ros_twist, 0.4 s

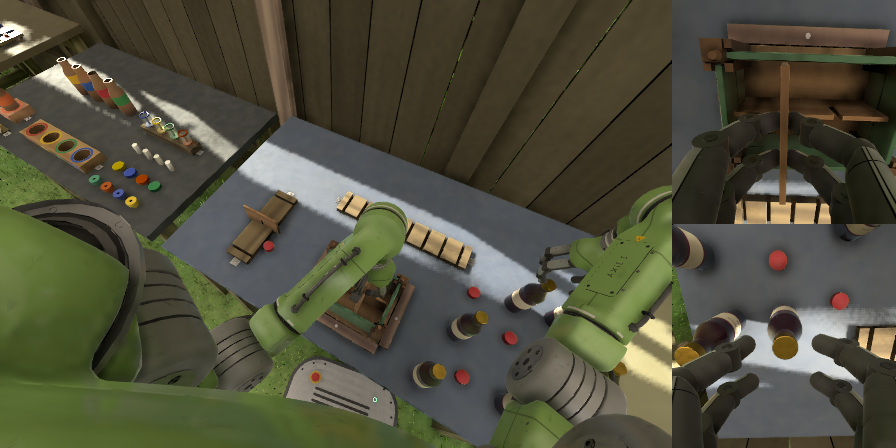R 469 -379 198, 0 0 -100, 20 98 0, 46, tips 19 -31 147, 18 31 147, -18 31 147, -18 -31 147. L 343 23 148, 0 -1 -100, 19 98 -1, 0, tips 19 7 146, 18 -8 146, -18 -8 146, -18 8 146. Base. Camera 97 20 803, 49 17 -85, 32 -95 0

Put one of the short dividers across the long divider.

right_twist: {linear: {x: 0.000, y: 0.000, z: 0.000}, angular: {x: 0.00, y: 0.00, z: 0.00}}
right_gripper: {position: 0.046}
right_thumb: {thumb_x: 0.000, thumb_y: 0.000, thumb_z: 0.000}
right_index: {index_x: 0.000, index_y: 0.000, index_z: 0.000}
right_middle: {middle_x: 0.000, middle_y: 0.000, middle_z: 0.000}
right_ring: {ring_x: 0.000, ring_y: 0.000, ring_z: 0.000}
left_twist: {linear: {x: 0.000, y: 0.000, z: -0.078}, angular: {x: 0.00, y: 0.01, z: -0.03}}
left_gripper: {position: 0.000}
left_thumb: {thumb_x: 0.000, thumb_y: 0.000, thumb_z: 0.000}
left_index: {index_x: 0.000, index_y: 0.000, index_z: 0.000}
left_middle: {middle_x: 0.000, middle_y: 0.000, middle_z: 0.000}
left_ring: {ring_x: 0.000, ring_y: 0.000, ring_z: 0.000}
cmd_vel: {linear: {x: 0.000, y: 0.000}, angular: {z: 0.000}}
